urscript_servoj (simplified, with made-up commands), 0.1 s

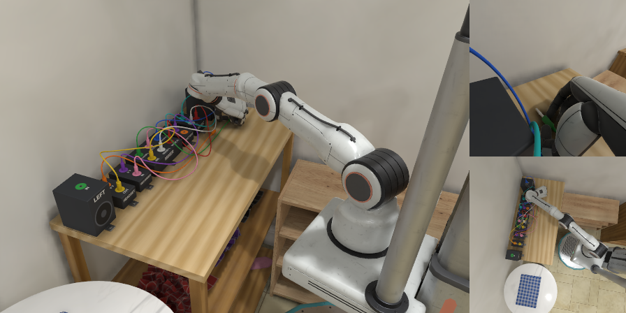R joints 16 73 35 -73 89 112, 789 -398 838, 31 -30 -90, -66 -75 2, 7, tips 25 46 154, 25 86 157, 9 62 105, -14 58 94, -30 55 84. Torso joints 503. Base. Camera -112 773 1620, 50 -67 -55, -80 -60 1
servoj([0.2817, 1.2821, 0.6078, -1.2714, 1.5509, 1.9527])
rq_move(242)
set_thumb([0.025, 0.046, 0.154])
set_index([0.025, 0.086, 0.157])
set_middle([0.009, 0.062, 0.105])
set_ring([-0.014, 0.058, 0.094])
set_little([-0.030, 0.055, 0.084])
set_torso([0.503])
set_base([0.000, 0.000, 0.0000])

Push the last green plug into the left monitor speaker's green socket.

servoj([0.2815, 1.2849, 0.6061, -1.2741, 1.5522, 1.9517])
rq_move(250)
set_thumb([0.025, 0.049, 0.154])
set_index([0.025, 0.081, 0.157])
set_ring([-0.014, 0.057, 0.094])
set_base([0.000, 0.000, -0.0004])
